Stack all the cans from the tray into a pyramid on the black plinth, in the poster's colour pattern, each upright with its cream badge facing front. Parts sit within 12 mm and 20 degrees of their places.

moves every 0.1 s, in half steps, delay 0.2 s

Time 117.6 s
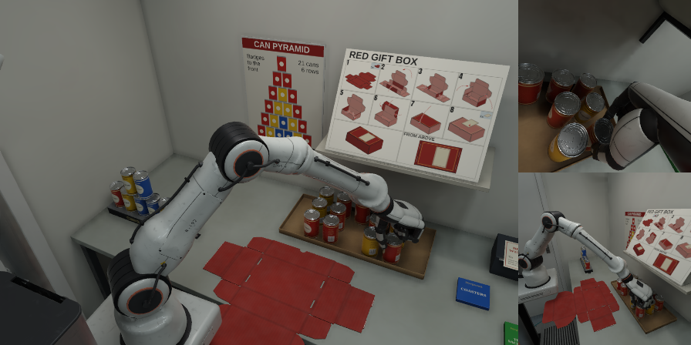C535 R593729469501600500595499532026t522534676i522601678m509562596r486557586l470557577e484609418

R497466499
R496450495m500501497r500502498l500501498
R492444488
R487460477
R479482466t503530492m500501500r499502499
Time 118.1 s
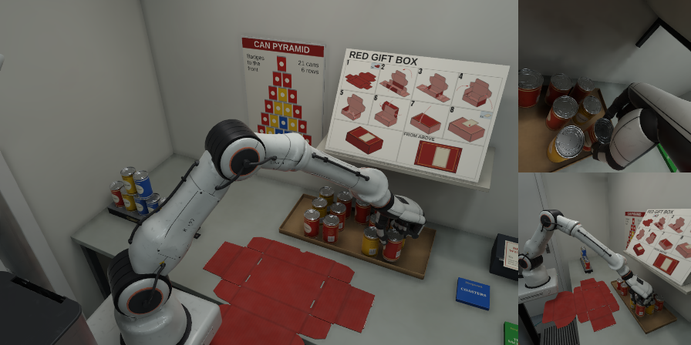C535 R593723469501600500595499532026t522534676i522601678m509562590r486558581l469559573e482606417

R470496450
R465496444
R457494461501498502500t502529492i503471492
R450490488499494503500
R426482513498488501500
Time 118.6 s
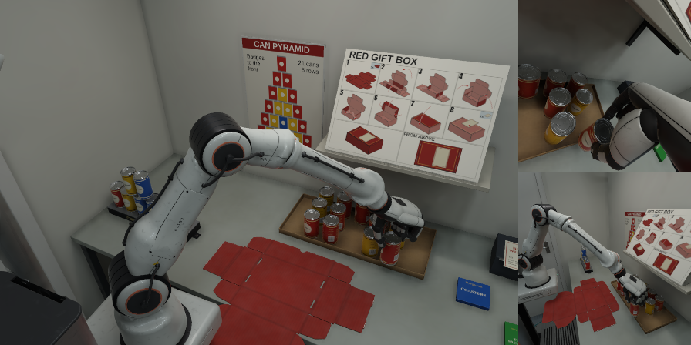C535 R587718459501600500595499532027t522534676i522601678m509564589r485561580l469559572e476599411

R403472528500484500500
R387466538501482502500
R384466544499480503500t502528493i504472493
R381466547499478503500
R381464547500478504500t502527493i504473493
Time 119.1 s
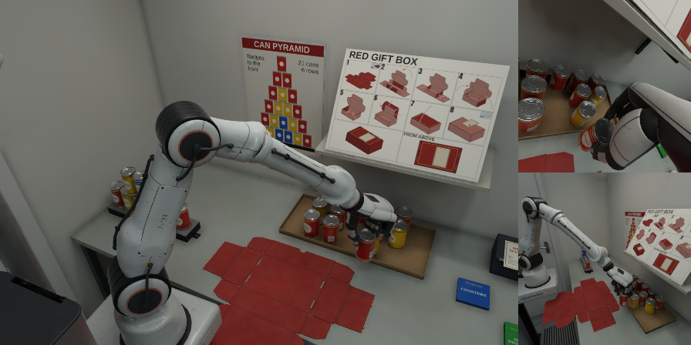C535 R566714462502600500590498543027t522534676i521601678m509564589r485561580l469559572e461590407

R382464549500478504500
R383464551500478504500
R383464551500480504500
R383464551500480504500
R383464551502478504500
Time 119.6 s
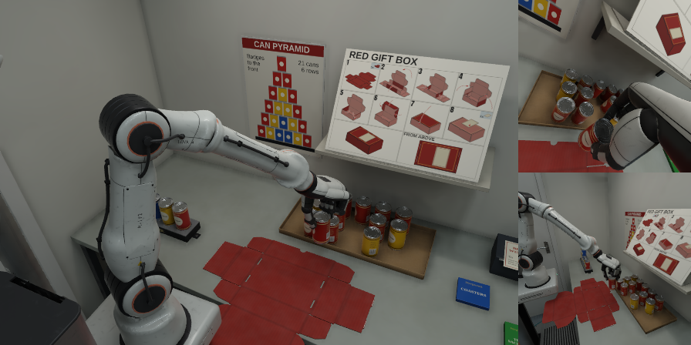C535 R537706473502600500581498559027t522534676i521601678m509564589r485561580l469559572e440583401

R382462554502478504500
R382462554500478504500
R383464553500478504500
R383464551500478504500
R383464551500478504500
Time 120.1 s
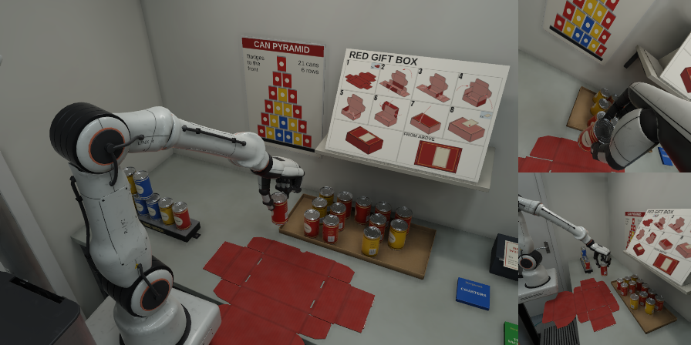C535 R503695488502600500567499574027t522534676i521601678m509564589r485561580l469559572e426581391

R383464551502478504500
R383464551502478504500
R383464551500478504500
R383464553500478504500
R385464552501478506500
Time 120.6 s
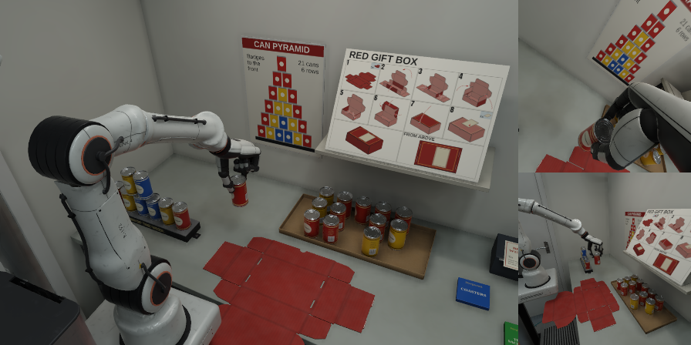C535 R471686502503600500550498586027t522534676i521601678m509564589r485561580l469559572e423581382

R383466551501478506500t501526493
R383468551502476504500
R383470551502476504500
R380470550500478504500
R380470550500478504500
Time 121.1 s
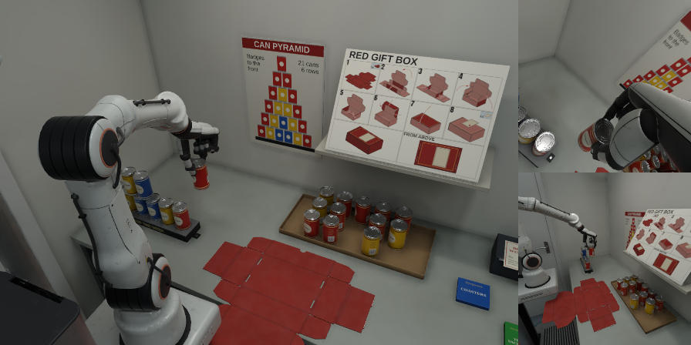C535 R440678516502600500532499595027t522534676i521601678m509564589r485561580l469559572e425581385

R380472550502478504500
R382474549502476504500
R382478549502476504500
R382480549502478504500
R377482549502478504500
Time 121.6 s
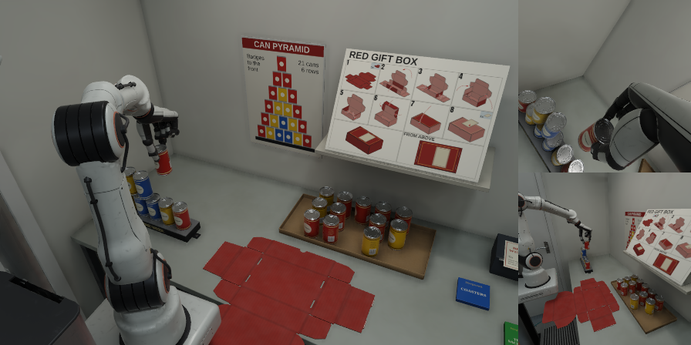C535 R407671529502600500511500599027t522534676i521601678m509564589r485561580l469559572e425581397

R378484546502476504500
R380490546502476504500
R390498543502478504500
R408510535502480504500
R434524524503486505500
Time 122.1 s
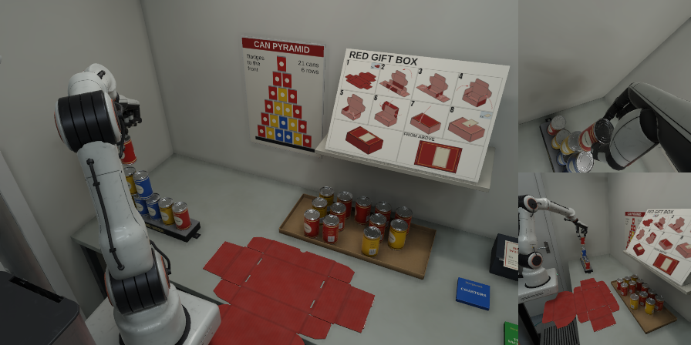C535 R375667542502600500490501599027t522534676i521601678m509564589r485561580l469559572e417585414

R466546512504492505500
R488568503
R499588498
R502592499501500502500
R501572497
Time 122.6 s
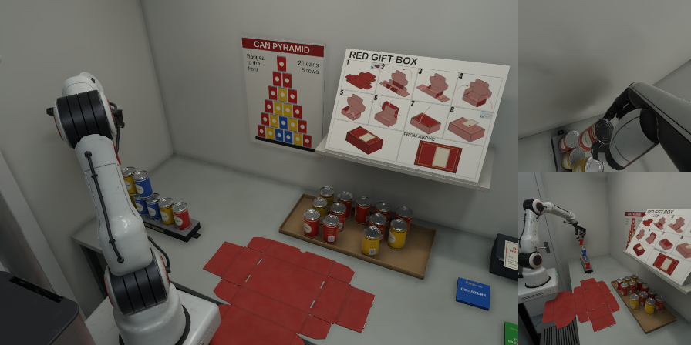C535 R360678548501600500478500598027t522534676i521601678m509564589r485561580l469559572e411589424

R501542497
R501516497
R502504499
hold
hold
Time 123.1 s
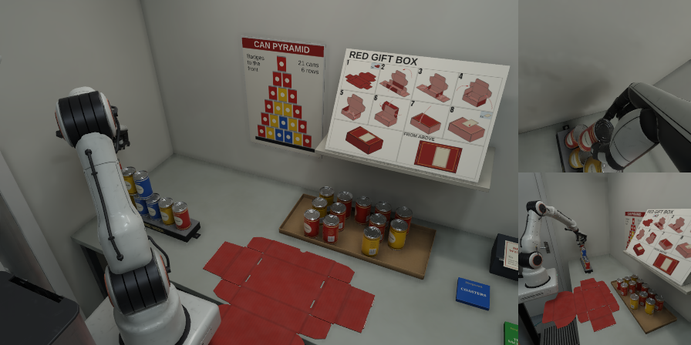C535 R360694548501600500478500598027t522534676i521601678m509564589r485561580l469559572e410591429

hold
hold
R503496496
R505496496
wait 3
R505506496
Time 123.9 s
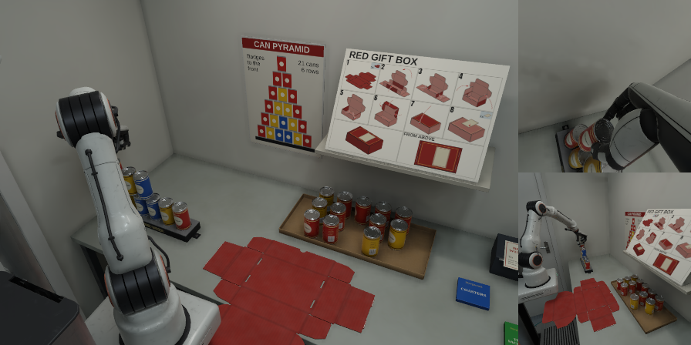C535 R360694548500600501478499598027t522534676i521601678m509564589r485561580l469559572e410591428

R507514497
R505518497
R503516496
R501512497
R501508497t500520495i503479495
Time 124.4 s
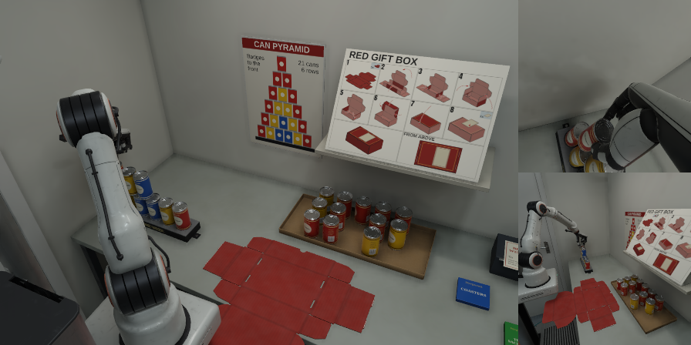C535 R361698548500600500478500598027t522534676i521601678m509564589r485561580l469559572e410591429

R501504497t500507499i501493499
Rt500499500i500501500
R501500497i500501500
Rt501499500i500502500
Rt500498500i500502500
Rt500493500i500505500m500499502r500499502l500499502
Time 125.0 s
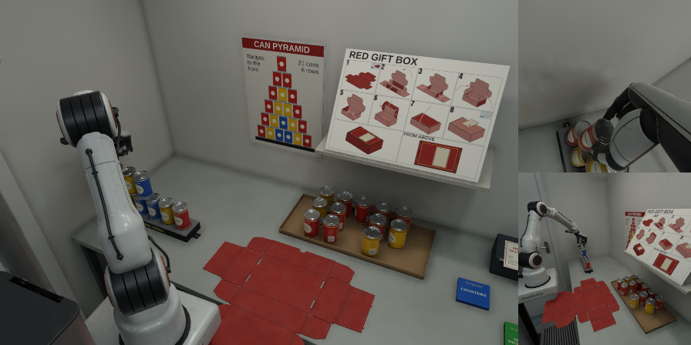C535 R361700548500600501478499598031t521532676i521603678m509564589r485561580l469559572e409592430

Rt500491500i500506500m500499508r500498506
Rt500494500i500504500m500499508r500498505l501497507
Rm500500509r500498509l501499505
R501492497m500500508l501499503
R501478497m500499507r500499507l501500502
R504462498r500500503l500500502
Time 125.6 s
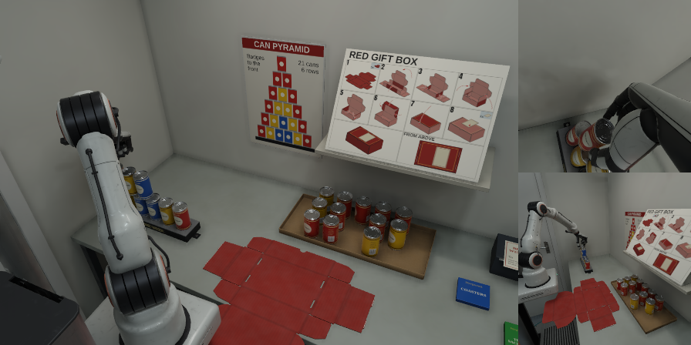C535 R361700548500600501478500598041t521523677i521610678m509562598r486558587l469556578e409592430

R507452497r500500502l500500502
R521452492r500500501l500500502
R552460484l501500502
R586472475499504503500l501500502
R610484466500514504500l501500502
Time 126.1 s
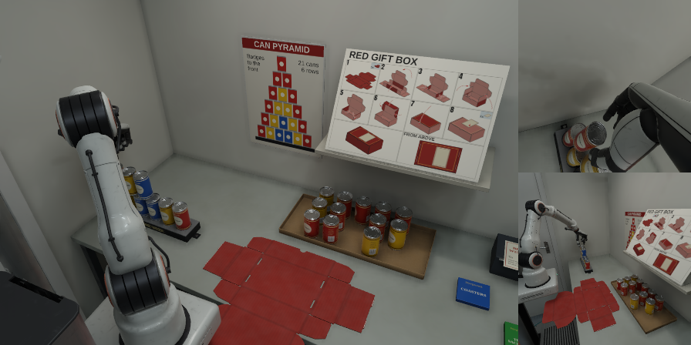C535 R362692547500600501478499598041t521523677i521610678m509561605r486557593l469556581e411590426

R624492459498524505500
R627498455498530505500l500499501
R628502453498534505500
R627506451498538505500
R631508449498540505500
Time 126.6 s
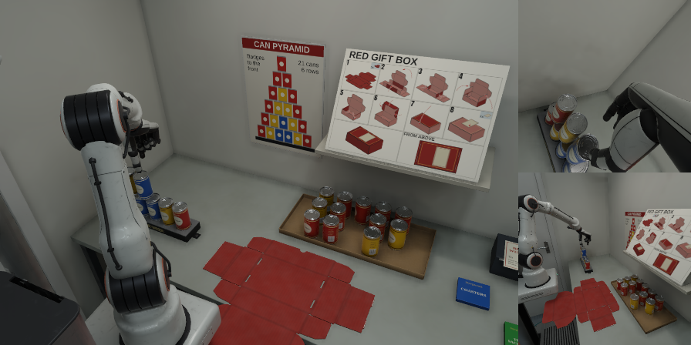C535 R392687538496600501494498600041t521523677i521610678m509561605r486557594l470556584e422584412

R629512450500542504500
R629512450501544506500
R626514449501544506500
R626514449502544504500
R628516448502544504500
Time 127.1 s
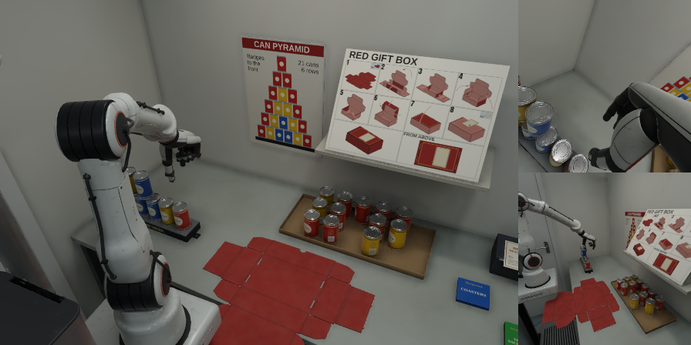C535 R426690525488599505531499595041t521523677i521610678m509561605r486557594l469555584e426581397

R626518449504544503500
R628518448504546503500
R627518451505544502500
R627518451505544502500
R627520451505544502500
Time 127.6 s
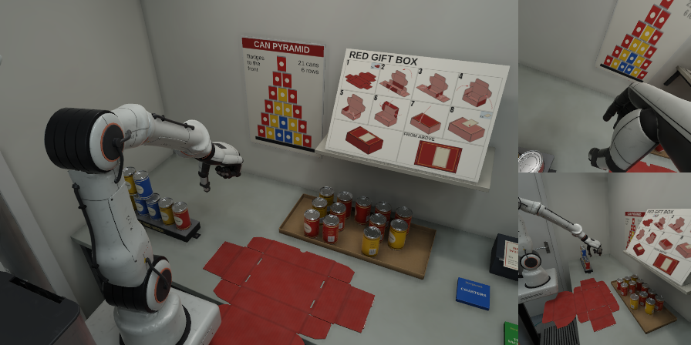C535 R460695512485598515567499574041t521523677i521610678m509561605r486557594l469555584e426581390

R628520453505546502500
R627522451504546500500
R626522454506544499500
R627522455508542498500
R626520458505542497500
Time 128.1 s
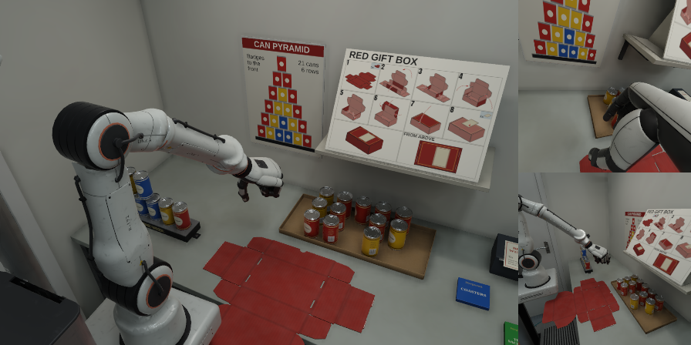C535 R493701501488596526591500542041t521523677i521610678m509561605r486557594l469555584e428581394

R624520459505540497500
R625522461507540497500
R625524461507538497500
R624524463505534496500
R625526465505532496500
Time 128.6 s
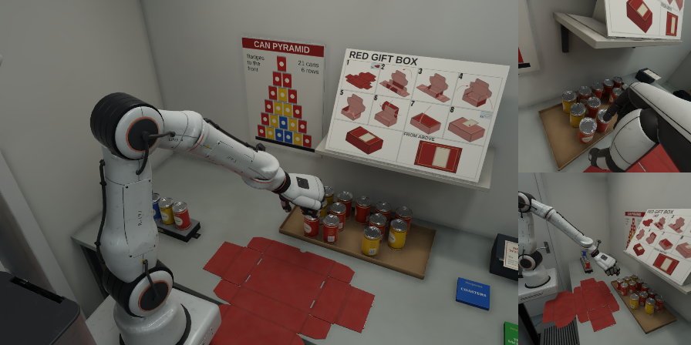C535 R524707491497594535599500510041t521523677i521610678m509561605r486557594l469555584e440583405

R625526470505528496500
R623526471503522496500
R614524475502514495500
R597518481
R569510487
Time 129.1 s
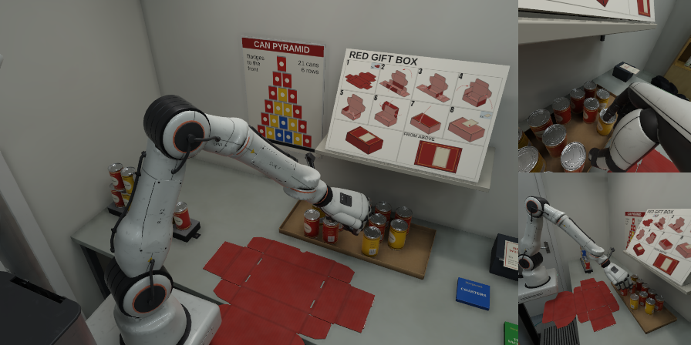C535 R562716481507592539598500481041t521523677i521610678m509561605r486557594l469555584e460591414

R539502493
R515498499
R505496502499502498500
hold
hold
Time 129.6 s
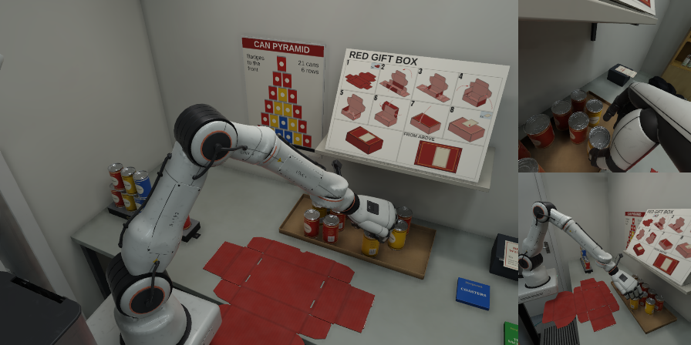C535 R578720477510591540598499479041t521523677i521610678m509561605r486557594l469555584e470597416

hold
hold
hold
R496498500
hold
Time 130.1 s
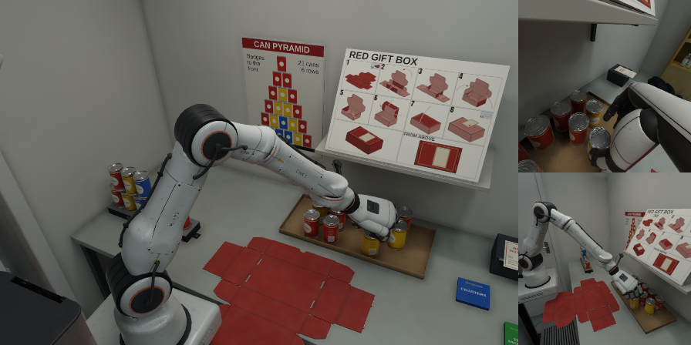C535 R578720477510591539598498478041t521523677i521610678m509561605r486557594l469555584e470597416

hold
hold
R499508498
R499520498
R499528498
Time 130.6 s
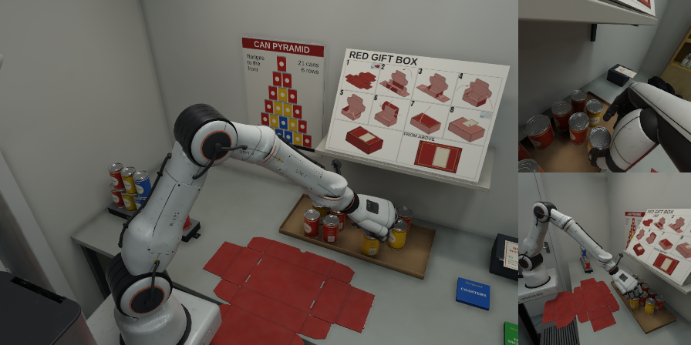C535 R578720477511591539598498478041t521523677i521610678m509561605r486557594l469555584e470597416

R497528499502500499500t500504500i500497500
R497528499t500509500i500492500
R497526499t500502500i500497500
R500516500t500509499i501492499m500500499r500500499l501500499
Rt501519496i502481496m500500496r500500496l501501497
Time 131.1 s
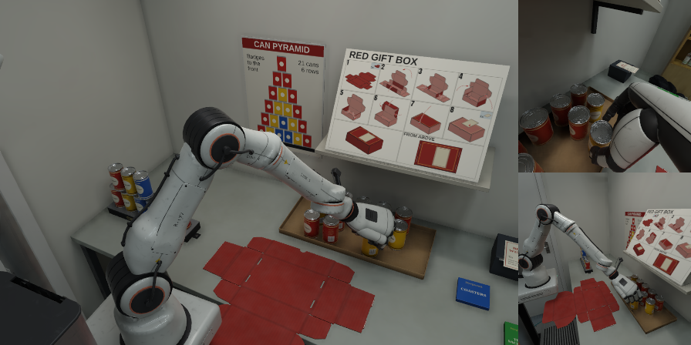C535 R578728477510591540598498479033t521529677i521605678m509561605r486557594l469555584e473600418

Rt503531493i504471493m500499495l501501496
Rt503530492i504471492m500500495r500500496l501501496
Rt503531492i504470492m500500495r500500496l501501497
Rm500500495r500501496l501501497
Ri503469492m500500496r500501496l500501497
